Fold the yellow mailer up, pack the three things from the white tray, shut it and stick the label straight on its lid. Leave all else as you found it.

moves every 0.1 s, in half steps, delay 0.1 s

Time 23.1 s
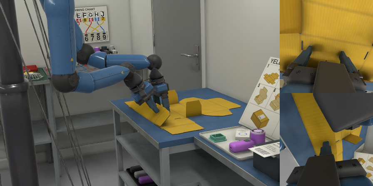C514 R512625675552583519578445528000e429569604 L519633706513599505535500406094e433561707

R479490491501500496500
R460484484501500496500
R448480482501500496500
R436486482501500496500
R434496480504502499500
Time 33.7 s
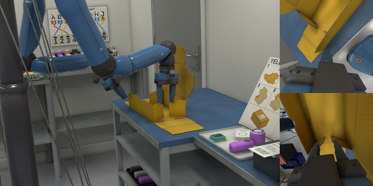C514 R521615675492600498593508536048e462562629 L476622723551585510441544432000e367565706

L558520533484504512500
L566516502480502513500
L575512487475500516500
L577510484473500518500
L562510467479500521500
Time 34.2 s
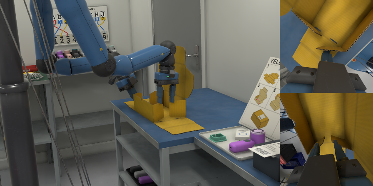C514 R521615675492600498593508536048e462562629 L492627727541591493435523428000e390570708

L536512449484500522500
L513510443490500523500
L500506445495498521500
L502502448495498517500
L506498450496500514500
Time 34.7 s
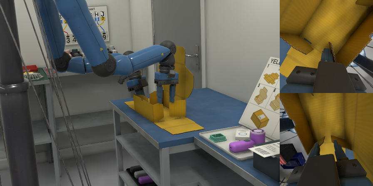C514 R521615675492600498593508536048e462562629 L497628714523596482433502426000e406569711

L508496461
L507498481
L505506521501500496500
L503510557502500488500
L505506570503500482500
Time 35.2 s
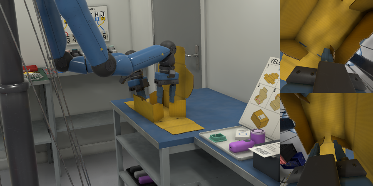C514 R521615675492600498593508536048e462562629 L498628711521596482433501426000e408569711

L506500564505502479500
L495494556512502477500
L484490552515496482500
L482486564506470499500
L484484580496442514500
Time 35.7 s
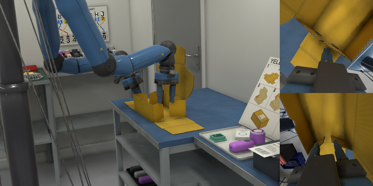C514 R521615675492600498593508536048e462562629 L494626728538592490437518424000e398570710

L486490589491430521500
L488500591488428524500
L486510591490426529500
L486514593489424531500
L486516593491424535500
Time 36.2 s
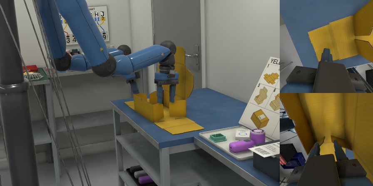C514 R521615675492600498593508536048e462562629 L489625753520598501496502400000e405569715

L489514587493430535500
L496508552496458524500
L502502516498486510500
hold
hold
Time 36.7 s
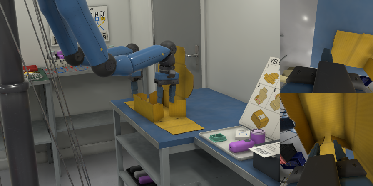C514 R521615675492600498593508536048e462562629 L486627768500600500536500407000e420565725

hold
hold
hold
hold
L507504497
L509504497
